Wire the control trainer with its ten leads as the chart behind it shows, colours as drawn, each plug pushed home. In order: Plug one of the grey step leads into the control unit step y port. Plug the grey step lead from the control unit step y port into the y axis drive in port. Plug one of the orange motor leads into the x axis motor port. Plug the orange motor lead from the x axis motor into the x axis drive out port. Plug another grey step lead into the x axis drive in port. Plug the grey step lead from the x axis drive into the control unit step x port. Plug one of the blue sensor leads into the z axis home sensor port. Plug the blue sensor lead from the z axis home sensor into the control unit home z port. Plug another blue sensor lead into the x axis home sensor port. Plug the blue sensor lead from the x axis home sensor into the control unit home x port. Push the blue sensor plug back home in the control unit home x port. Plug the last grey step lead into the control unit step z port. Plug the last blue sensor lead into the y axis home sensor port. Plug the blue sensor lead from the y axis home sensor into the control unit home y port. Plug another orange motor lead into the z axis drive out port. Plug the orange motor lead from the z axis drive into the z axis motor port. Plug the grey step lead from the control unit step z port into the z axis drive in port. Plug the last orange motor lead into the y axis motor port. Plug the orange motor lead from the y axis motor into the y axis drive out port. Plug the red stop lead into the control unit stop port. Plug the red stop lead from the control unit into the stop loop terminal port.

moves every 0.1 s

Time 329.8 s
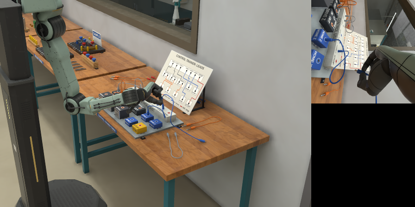C526 R512721716580552528486471595000t522542629i525566632m508555576r487552567e398722703

R491503511490487494500
R491504511489488495500
R491507510489488495500
R492509509490488495500
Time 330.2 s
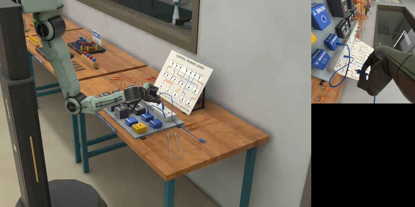C526 R508723721579550534466489594000t522542629i525566632m508555576r487552567e400721703

R493514508492490496500
R495519507493492497500
R497525505495495498500t501515492i503485490
R498528503497497499500t500513494i502487492
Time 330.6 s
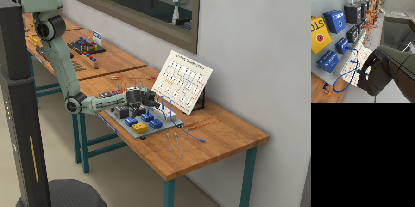C526 R506731724578549538457499590000t522542629i525566632m508555576r487552567e400722704

R498526501t500509496i502490494m500500499
R499521500
R500515500t501508496i497492495
R500509500
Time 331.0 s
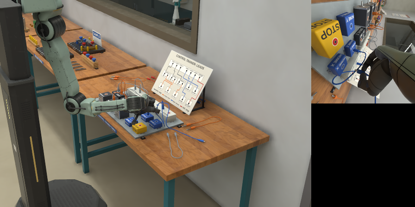C526 R506741724578550538456500590000t521541629i525566632m508555575r487552567e398722705

R500504500
Rm500500501
hold
R500500500
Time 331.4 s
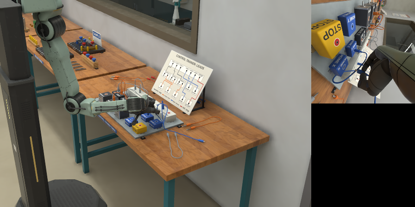C526 R506741724578550538456500590000t521541629i525566632m508555576r487552567e398722705

hold
hold
hold
R499503500501500499500
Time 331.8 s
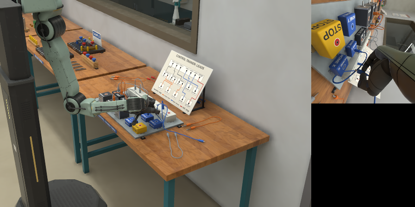C526 R506741724578549538456500590000t521541629i525566632m508555576r487552567e398722705

R499507500501500497500
R499511500502500495500
R499514500503500493500
R499515499503500493500
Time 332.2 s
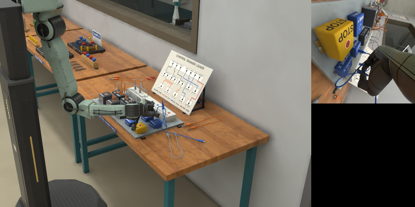C526 R506746724581543540456500590000t521541629i525566632m508555576r487552567e395723706

R499513499502500494500
R500510500501501496500
R500508500t502509496i502491495
R500506500
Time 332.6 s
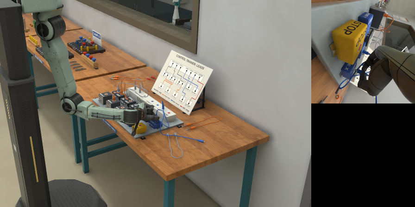C526 R506751724584537540456501590000t522541629i525566632m508555576r487552567e393723706

R500504500
R500504500500499500500
R500505500t502510495i502489494
R500505500500500500500t502512495i502488493
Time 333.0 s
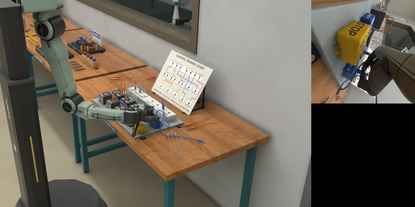C526 R506752724584536541456501590000t521542629i525566632m508555576r487552567e394723706

R500505500t502513494i502486492
Rt503515493i503485491
Rt503517492i502483489
Rt504517491i502482488
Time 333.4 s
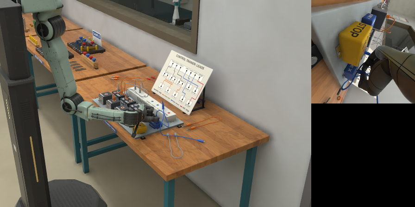C526 R505752724584536541456501590000t520542629i525566632m508555576r487552567e394723706

hold
hold
hold
R500501500t504513494i503488492m500500502r500499503
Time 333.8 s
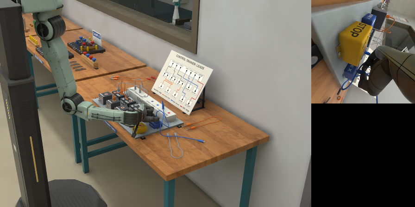C526 R505752724584536541456501590000t520542629i524566632m508555576r487552567e394723706

R500500500t503504497i501499496m500498508r500498506
R501499500t502498499i499506498m500497510r500497511
R502496500t501496500i498507499m500500508r500498510
R502493501i498507500m500500506
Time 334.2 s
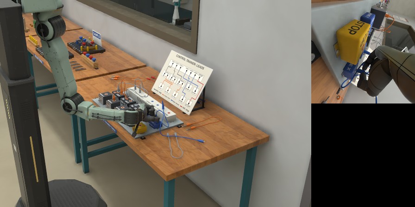C526 R506752724584537541456500590001t522541628i525571630m508552586r487548578e394723706

R502492501i498505500m500500503
R503493501m500500502
R502496501m500500501
hold
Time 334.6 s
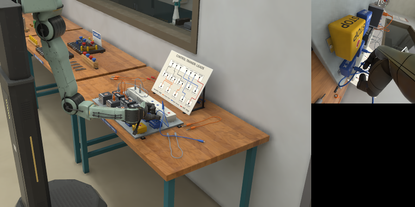C526 R507749724584537541456501590006t522538629i524576630m508552589r487548580e395723706

Rt500501500i499500500
Ri499499500
Rt500501500i500499500
Rt500504500i500496500
Ri500495500
hold
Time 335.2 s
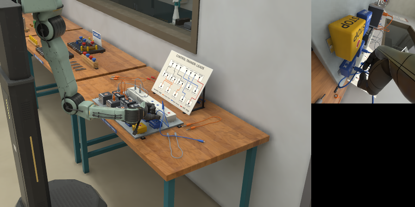C526 R507749724584537541456501590000t522542629i524572631m508552589r487548580e395723706

Rt500502500i501495500
Rt500503500i501495500
Rt500503500i501495500
Rt500504500i499500500
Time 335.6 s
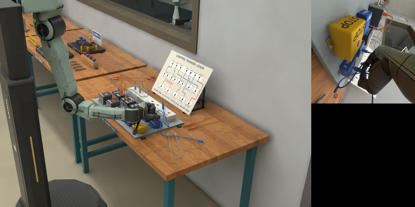C526 R507749724584537541456501590000t522544629i525567631m508552589r487548580e395723706

Rt501505497i501495497m500500499r500500499
Rt502510494i502489494m500500496r500500496
Rt502514491i503484491
Rt501510494i502489494m500500496r500500496
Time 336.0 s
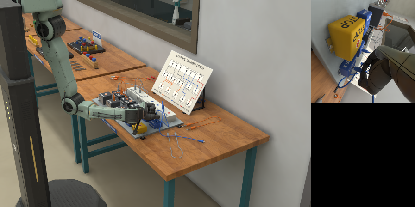C526 R507749724584536541456501590000t522546628i526566630m508552586r487548576e395723706

Rt501509495i501491495m500500496r500500497
R500501499t501511494i501489494m500500496r500500497
R500502499m500500496r500500497
R499504500t502512494i502488494m500500496r500501497
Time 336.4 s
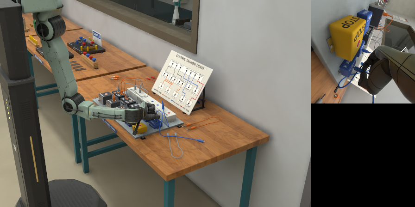C526 R507749724584536541456501590000t522546628i525566630m508553581r487548572e395723706

R499506500t503514493i503487493m500500496r500501497
R499508500t503515491i503485491m500500497r500501497
R500510500t503516491i503484491m500501498r500501497
R500511500m500501498r500501498
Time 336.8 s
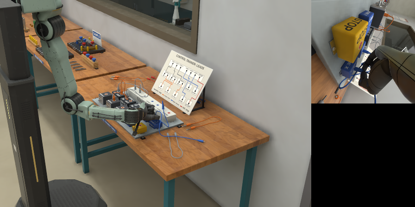C526 R507750724584536541456500590000t521547628i526566630m508553577r487550568e395723706

R500511500i503483490m500501499r500502499
R499511499
R499511499
hold
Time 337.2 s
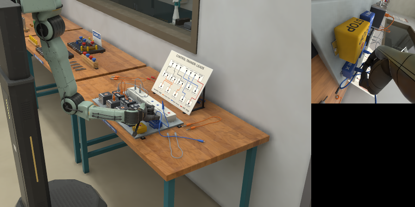C526 R507751724584536541456500590000t520547628i525566630m508554576r487552568e395723706

hold
Rt504514492i503486492m500500501
R500510500t503503496i501496496m500499506r500498505
Rt503491500i499508500m500499510r500497508
Rt502487502i498512501m500499510r500499507
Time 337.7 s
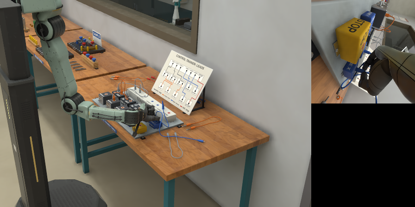C526 R506752724583537541456500590001t520541627i524571630m508552584r487549574e395723706

Rt502487502i498512501m500501505r500499507
Rt501492501m500500503
Rt501498500i500502500m500500502
Rm500500502
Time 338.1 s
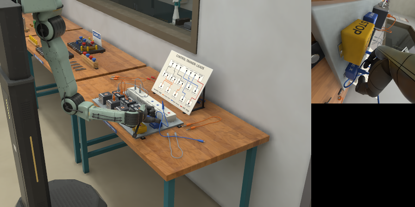C526 R506753724584537541456501590015t523532629i523580630m508552589r487548579e394723706

R500499500t500502499
R500498500
R500497500
R500496500
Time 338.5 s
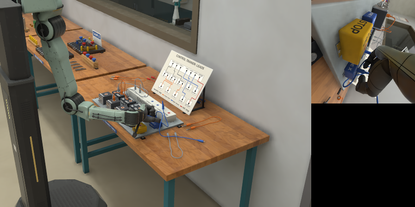C526 R507752724584537541456501590013t523533628i523579630m508553589r487548579e394723706

R499496500
R498496500
R496496498
R493495497
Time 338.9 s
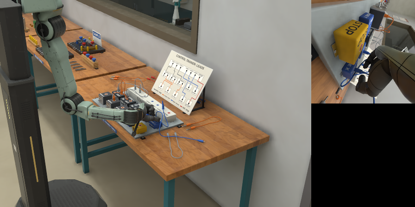C526 R505750724584537541456501590013t523533628i523579630m508553589r487548579e394723706

R489493496
R487490494
R486484493
R486478493
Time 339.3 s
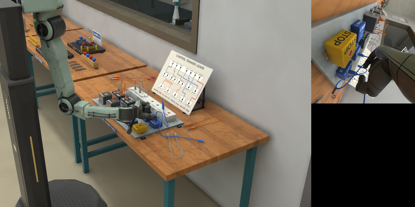C526 R499744721584537541456501590013t523534628i523579630m508553589r487548579e390724707

R488471494
R491465496
R495464498
R498468499
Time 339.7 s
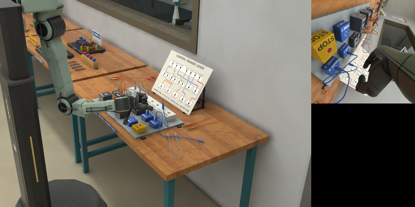C526 R496730719584537541456501590013t523534628i523579630m508553589r487548579e388724707

R500475499
R500483500
R500491500
hold
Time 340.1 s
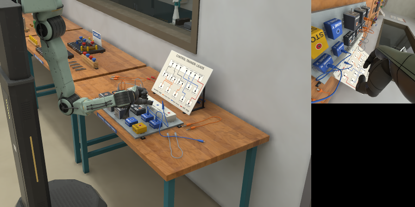C526 R496723719584537541456501590013t523534628i523579630m508553589r487548579e390724706

hold
R500500500
hold
B503500500
B514500500
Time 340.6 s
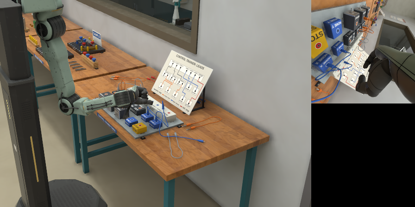C526 R496723719584536541456501590013t523534628i523579630m508553589r487548579e391724706

B528500500
B539500500
B546500500
B547500500
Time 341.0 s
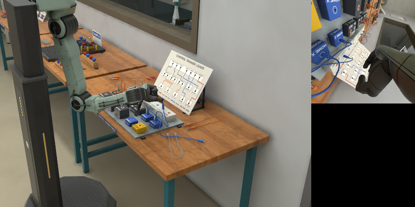C526 R512723729584537541456501590013t523534628i523579630m508553589r487548579e404724714

B542500499
B532500499
B519500500
hold
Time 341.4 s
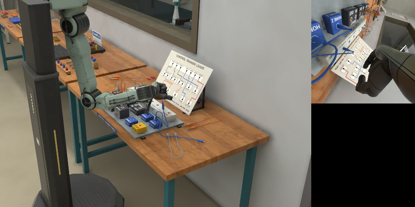C526 R522724736583537541456501590013t523534628i523579630m508553589r487548579e416724722

hold
hold
hold
hold
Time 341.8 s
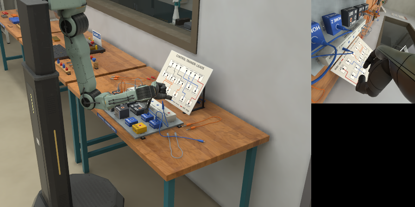C526 R522723735584537541456501590013t523534628i523579630m508553589r487548579e416724722

hold
hold
R500497499500501500500
R502495498499502501500
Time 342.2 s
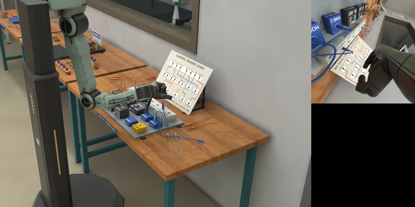C526 R522723735584537540457501590013t523534628i523579630m508553589r487548579e416724722

R503493497498503503500
R503491496498505505500
R504491495499508508500
R505492494499510511500
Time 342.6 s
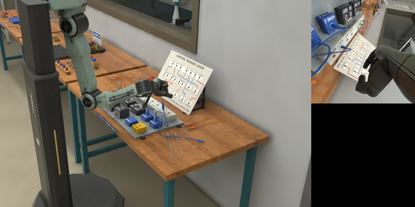C526 R523719732583546531466499594013t523534628i523579630m508553589r487548579e418723721

R506493494499510512500
R506495495500511513500
R506496495501512513500
R506496494501513512500
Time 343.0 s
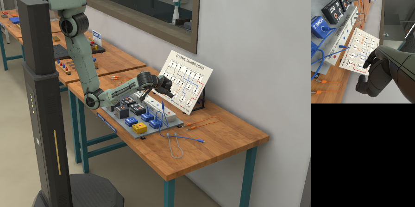C526 R526718730577560519481494598013t523534628i523579630m508553589r487548579e422723720

R506497494502513511500
R505498494502513511500
R505498494503513511500
R505498494503514511500
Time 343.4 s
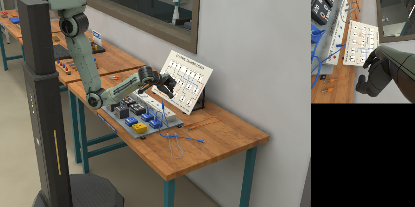C526 R528718726567574505505489599013t523534628i523579630m508553589r487548579e425722720

R506498494503514510500
R505499494504514510500
R505499494504514510500
R505499494504514509500
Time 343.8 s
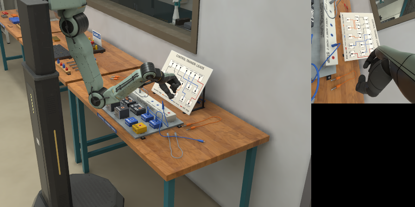C526 R530718723554584496528486595013t523534628i523579630m508553589r487548579e428721719

R505499494504515508500
R505500494505515508500
R505500494505515508500
R505500493505515508500
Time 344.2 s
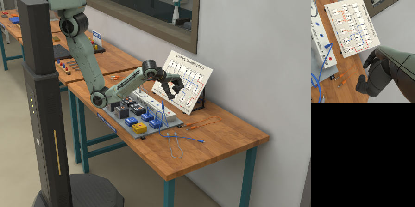C526 R531718720543590492548485586013t523534628i523579630m508553589r487548579e431720719

R505500493505515507500
R505500494505515507500
R505500494505515507500
R505500494505515506500
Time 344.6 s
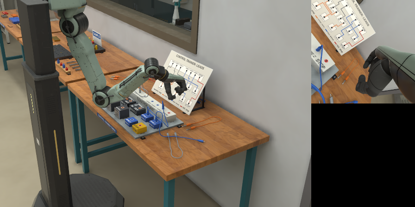C526 R533718717528595491571485569013t523534628i523579630m508553589r487548579e434719719

R505501494505516505500
R504501494505516505500
R504501494506516505500
R504501494506516505500
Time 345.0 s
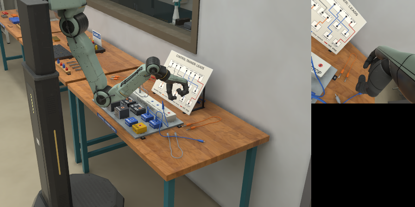C526 R535719715520598494585486551013t523534628i523579630m508553589r487548579e435718719

R504501494505516505500
R504501494505516504500
R504502494506516504500
R504502494506516503500
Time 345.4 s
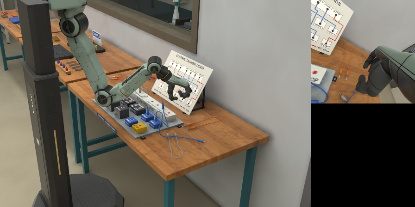C526 R536720712511599500597490524013t523534628i523579630m508553589r487548579e437718719

R505501494505516503500
R505502494505516503500
R504502494505517502500
R504502494505517502500
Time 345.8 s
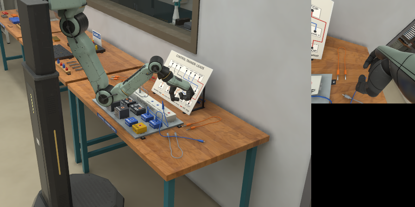C526 R538721709507600506600493498013t523534628i523579630m508553589r487548579e438718720

R504502495505516502500
R504503495505516501500
R504503494505517501500
R503503494505517501500
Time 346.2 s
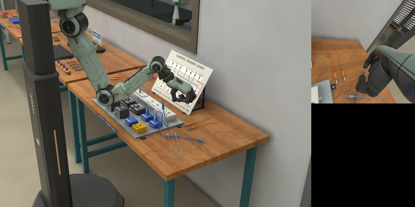C526 R540722707507599513596497472013t523534628i523579630m508553589r487548579e438717721

R503503494505517500500
R504503494505517500500
R504504494504517500500
R504504494504517499500
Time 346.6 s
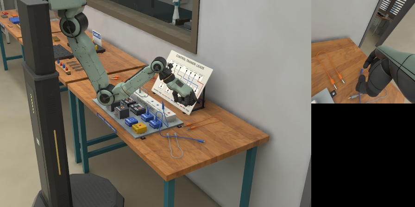C526 R542723705511598518585500448013t523534628i523579630m508553589r487548579e439717721

R504504495504517499500
R504504494504517499500
R504504494504517499500
R504505495504517498500
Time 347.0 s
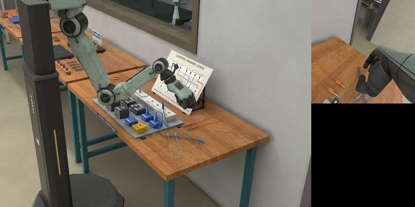C526 R544725702518596521569503428013t523534628i523579630m508553589r487548579e439717723

R504505495503517498500
R503506494503517498500
R504506494503517497500
R504506495502517497500
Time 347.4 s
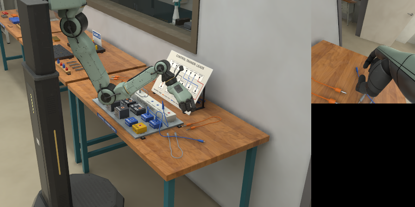C526 R546728700527594520548505412013t523534628i523579630m508553589r487548579e439717724

R504506495502517496500
R504507495502517496500
R504508495501517496500
R505508494501517496500
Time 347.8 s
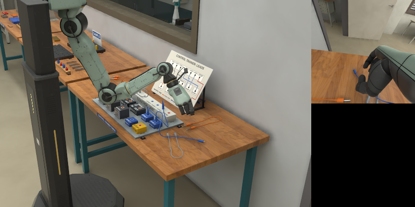C526 R549731697537592514524505403013t523534628i523579630m508553589r487548579e440717726

R505509494501517496500
R504510495500517496500
R504511495499517495500
R505511495499517495500
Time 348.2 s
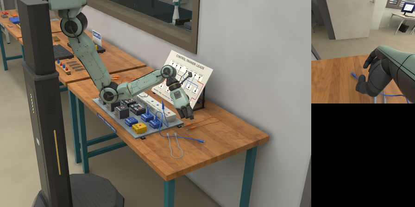C526 R551735694546589503498505400013t523534628i523579630m508553589r487548579e441717728

R505513495498517495500
R505515495497517495500
R505518495496517495500
R505520495495516496500
